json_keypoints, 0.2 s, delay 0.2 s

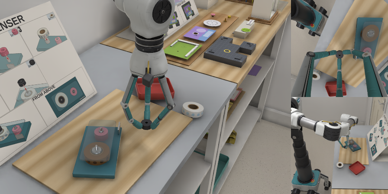R 446 -6 72, 1 0 -100, 100 7 1, 22, tips 0 -17 199, 15 9 198, -15 8 198. Camera 73 537 592, 47 -68 -56, -81 -58 2
{"arm": {"points": [445.5, -6.7, 191.8, 425.2, -7.7, 71.7, 467.1, -4.8, 72.0], "thumb": [0.0, -17.1, 198.5], "index": [15.1, 8.9, 198.4], "middle": [-15.3, 8.5, 198.4]}}

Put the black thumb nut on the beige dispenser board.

{"arm": {"points": [442.0, -14.1, 143.2, 428.5, -14.8, 23.2, 455.7, -14.0, 23.2], "thumb": [0.0, -8.8, 196.1], "index": [2.7, 1.9, 193.9], "middle": [-3.9, 2.9, 194.7]}}
